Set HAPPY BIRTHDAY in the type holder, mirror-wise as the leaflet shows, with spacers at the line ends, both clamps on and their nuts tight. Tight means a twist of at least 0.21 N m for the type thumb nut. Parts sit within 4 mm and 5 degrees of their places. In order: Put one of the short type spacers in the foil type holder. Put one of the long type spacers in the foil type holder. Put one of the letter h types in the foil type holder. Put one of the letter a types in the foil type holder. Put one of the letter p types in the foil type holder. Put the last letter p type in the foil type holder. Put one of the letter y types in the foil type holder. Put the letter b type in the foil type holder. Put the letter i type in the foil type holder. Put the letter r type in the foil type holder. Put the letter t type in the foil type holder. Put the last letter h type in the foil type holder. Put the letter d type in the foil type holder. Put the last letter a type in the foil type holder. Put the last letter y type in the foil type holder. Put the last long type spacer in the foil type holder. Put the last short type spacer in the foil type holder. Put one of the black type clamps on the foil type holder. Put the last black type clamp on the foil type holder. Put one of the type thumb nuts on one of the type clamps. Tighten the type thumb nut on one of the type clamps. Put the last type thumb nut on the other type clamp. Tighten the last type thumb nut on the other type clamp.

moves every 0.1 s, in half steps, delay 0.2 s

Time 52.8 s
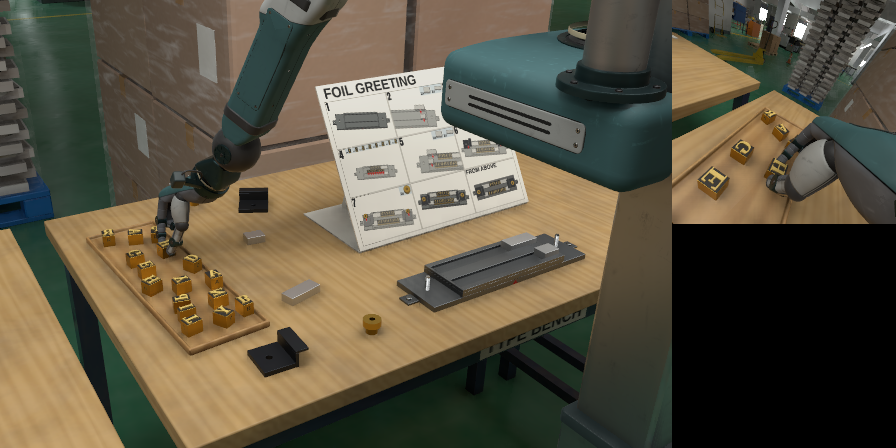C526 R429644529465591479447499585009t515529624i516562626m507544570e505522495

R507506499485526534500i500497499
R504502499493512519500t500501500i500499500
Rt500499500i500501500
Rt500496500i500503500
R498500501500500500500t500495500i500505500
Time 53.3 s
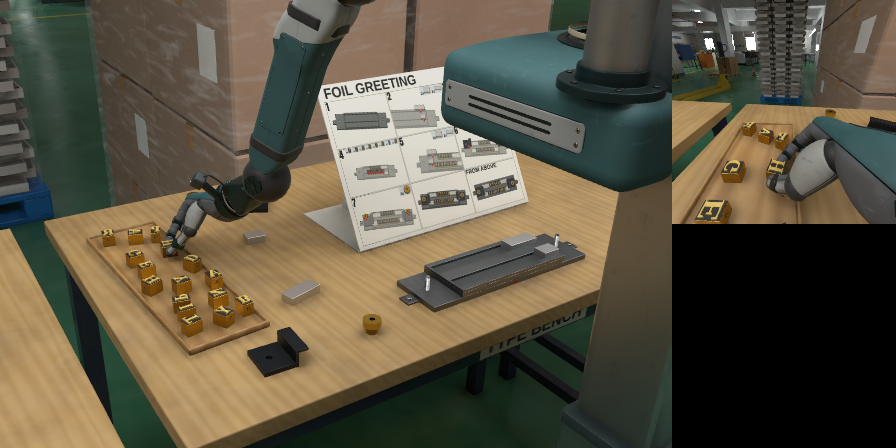C526 R430644529439576479467500595010t515529624i515563626m507544570e505526495

Rt500495500i500507500m500500502
Rt500498500
Ri499502499m499500502
R500498500t500498500i499503499m499500502
R500488500502498499500i500502500
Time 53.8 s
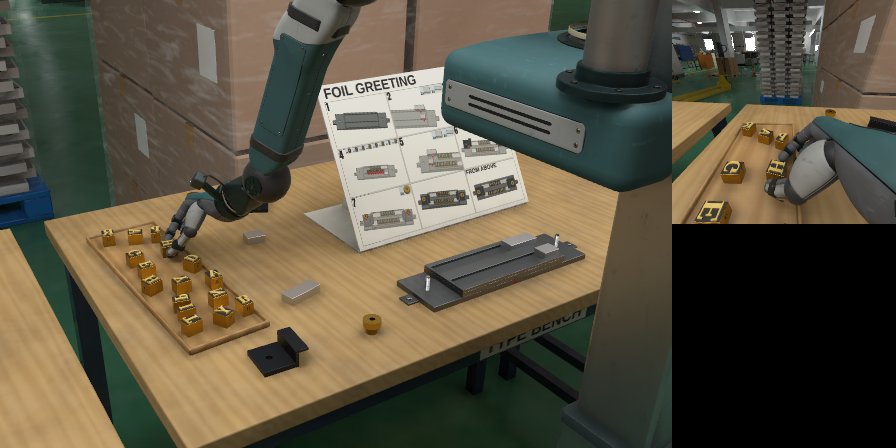C526 R430644529439576479467500595018t515524624i515570626m507544571e505526495

R500476500509492495500m500500502
R496476498531472484500
R493484495552452471500
R492490494566440464500
R493492492572434461500
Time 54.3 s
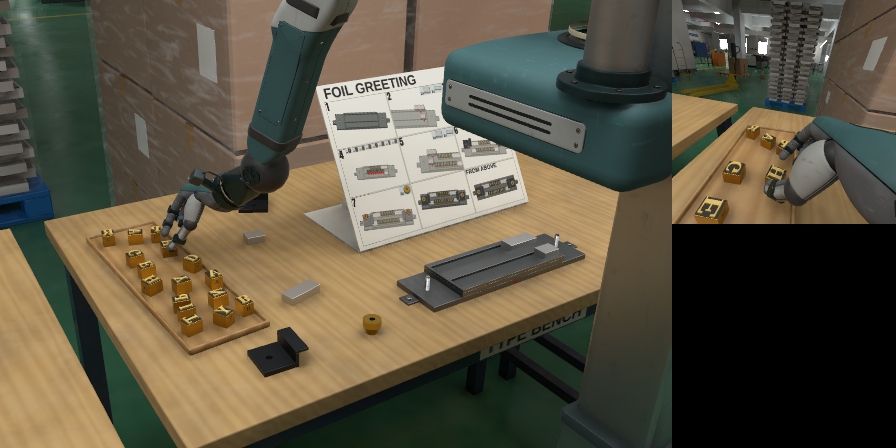C526 R429641529451586485450486586021t515522624i515572626m506544574e505521495

R494492490574432460500
R495494488574432460500
R495496488575432462500
R495498488574434463500
R498500489571436465500
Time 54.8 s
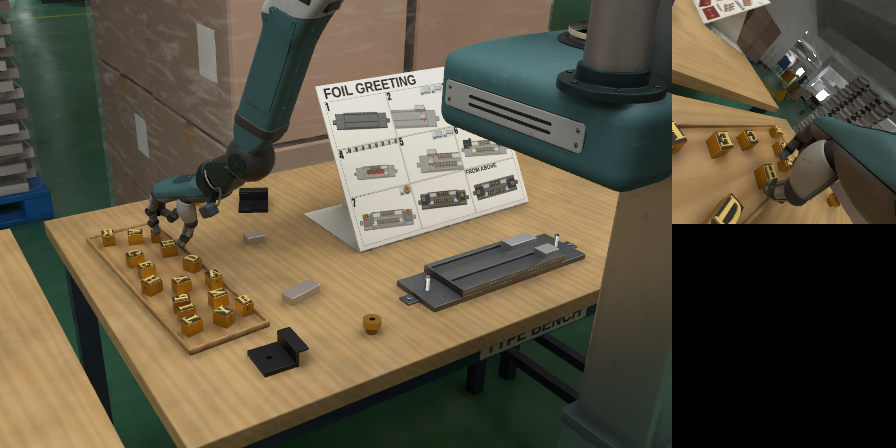C526 R429639528481594528407474525021t515522624i515572626m506544574e503518492

R499500490566440469500
R501500492551454477500
R502498496534470484500
R502500499518486493500
hold
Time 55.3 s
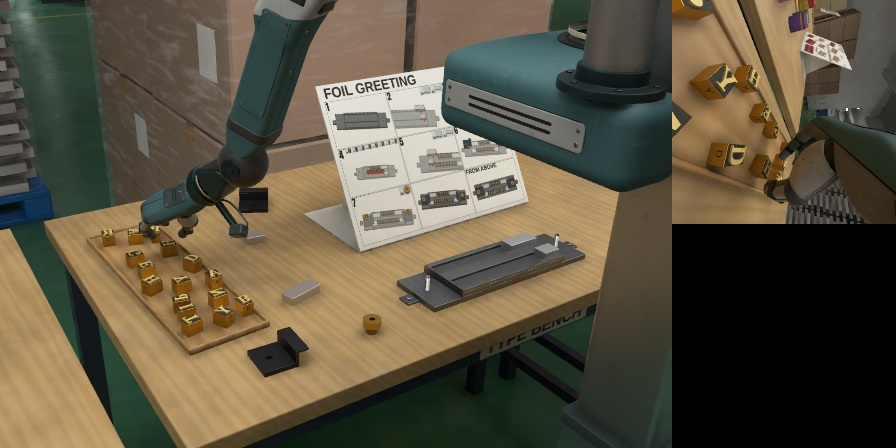C526 R429638528481575564404498473021t515522624i515572626m506544574e501518489

R500500500500500500500
hold
hold
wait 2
R500510500
R502522499
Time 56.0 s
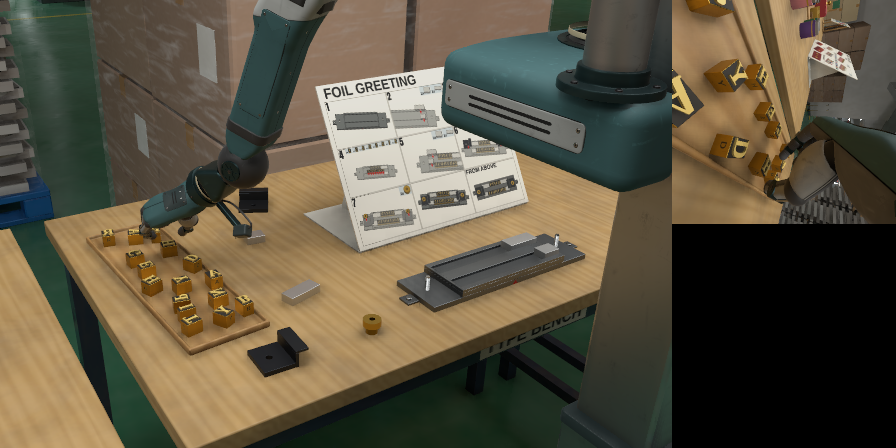C526 R429638528480573565404500471021t515522624i515572626m506544574e501518488

R502528499
R502524499t501505500i500494500
R502514499
R502506499t500505500i499494500
Rt500504500i500494500
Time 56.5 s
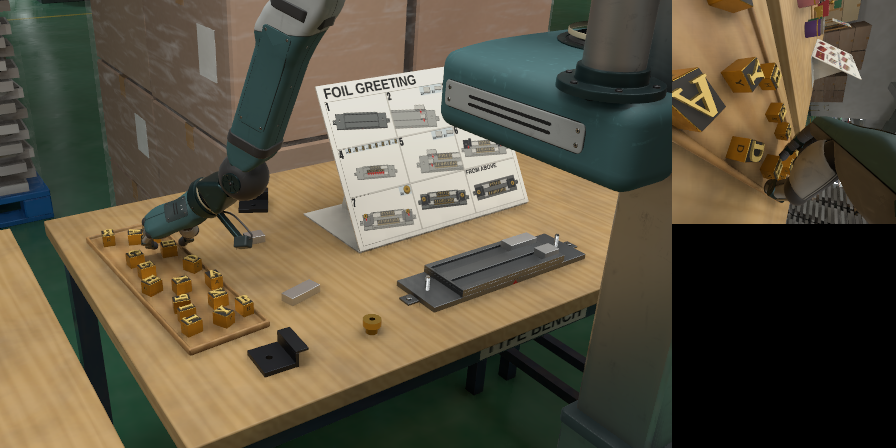C526 R429644527480573565404500471016t515525624i516568626m506544574e501523488

Rt500504500i500499500
Rt500499500i500497499
R500500500499500498500t500500499i500496499
R498498501489508496500m500500499
R497496505475518495500t500501500i500497500
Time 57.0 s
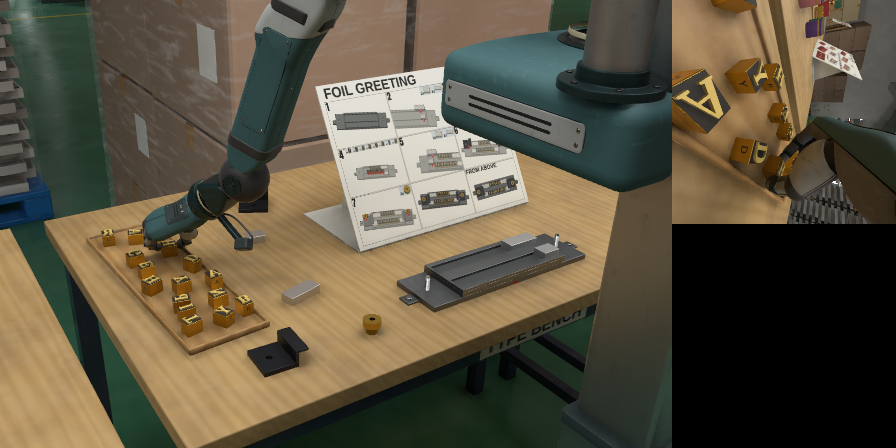C526 R429644527480574565404500471013t515527624i515566626m506544574e501523488

R495496507457534493500
R495494510444546493500m500500499
R497494508451544495500
R497496505466534498500
R498498501483518499500
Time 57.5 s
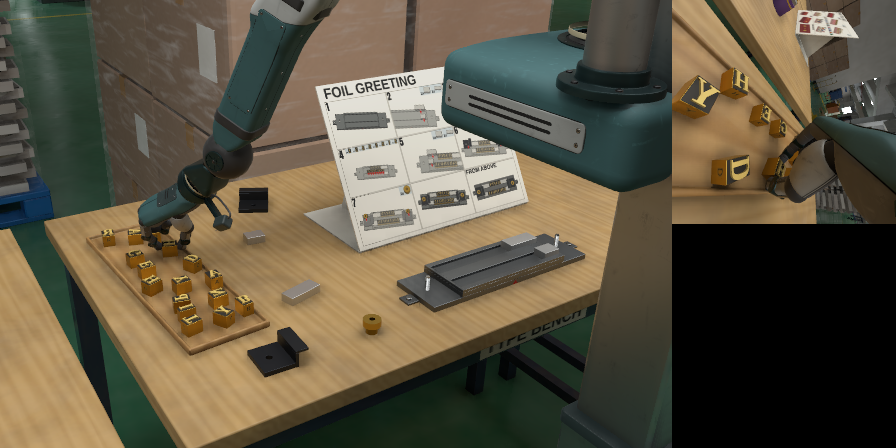C526 R429644528499593538400499500013t515526625i515565626m506544572e502520490

hold
hold
R500498500t501504499i501497499
R500496500t501506499i501495499m500500498
R500486500i501495498m500500497
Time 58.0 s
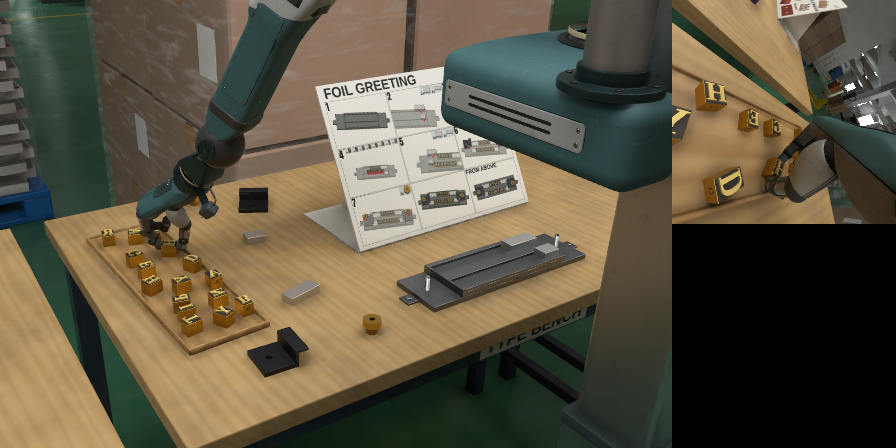C526 R429644528503595530400500508013t515526625i515564626m506544572e502520491

R503474500t500507499i500494499m500500497
R513452500m500500497
R527434501500502500500m500500497
R559436501500506500500i501493498
R595452503500510500500
